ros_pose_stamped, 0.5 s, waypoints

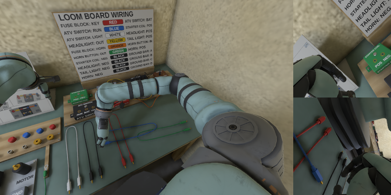R 374 -45 51, 18 37 -91, -91 42 0, 10, tips 14 23 91, 15 56 92, 6 36 62. L 615 45 173, 1 5 -100, -100 7 -1, 12, tips 13 -22 104, 13 -57 105, 5 -36 62. Base. Head -38 43. Camera 106 -52 546, 51 -45 -73, -61 -79 6
right_pose: {position: {x: 0.3739, y: -0.0446, z: 0.0505}, orientation: {x: -0.526, y: 0.824, z: 0.112, w: 0.178}}
right_gripper: {position: 0.0104}
right_thumb: {thumb_x: 0.0144, thumb_y: 0.0232, thumb_z: 0.0907}
right_index: {index_x: 0.0146, index_y: 0.0562, index_z: 0.0917}
right_middle: {middle_x: 0.0055, middle_y: 0.0362, middle_z: 0.0624}
left_pose: {position: {x: 0.6152, y: 0.0451, z: 0.1730}, orientation: {x: -0.682, y: 0.731, z: 0.015, w: 0.020}}
left_gripper: {position: 0.0123}
left_thumb: {thumb_x: 0.0129, thumb_y: -0.0218, thumb_z: 0.1043}
left_index: {index_x: 0.0127, index_y: -0.0570, index_z: 0.1050}
left_middle: {middle_x: 0.0053, middle_y: -0.0363, middle_z: 0.0622}
base: {forward: 0.0000, left: 0.0000, turn_left: 0.000}
head: {pan: -0.662, tilt: 0.751}

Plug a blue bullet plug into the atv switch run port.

right_pose: {position: {x: 0.3708, y: -0.0491, z: -0.0018}, orientation: {x: -0.528, y: 0.823, z: 0.113, w: 0.177}}
right_gripper: {position: 0.0097}
right_thumb: {thumb_x: 0.0144, thumb_y: 0.0230, thumb_z: 0.0900}
right_index: {index_x: 0.0146, index_y: 0.0560, index_z: 0.0910}
right_middle: {middle_x: 0.0055, middle_y: 0.0362, middle_z: 0.0625}
left_pose: {position: {x: 0.6154, y: 0.0460, z: 0.1729}, orientation: {x: -0.682, y: 0.731, z: 0.014, w: 0.020}}
left_gripper: {position: 0.0121}
left_thumb: {thumb_x: 0.0128, thumb_y: -0.0219, thumb_z: 0.1043}
left_index: {index_x: 0.0127, index_y: -0.0567, index_z: 0.1050}
left_middle: {middle_x: 0.0053, middle_y: -0.0364, middle_z: 0.0624}
base: {forward: 0.0000, left: -0.0001, turn_left: 0.000}
head: {pan: -0.661, tilt: 0.751}
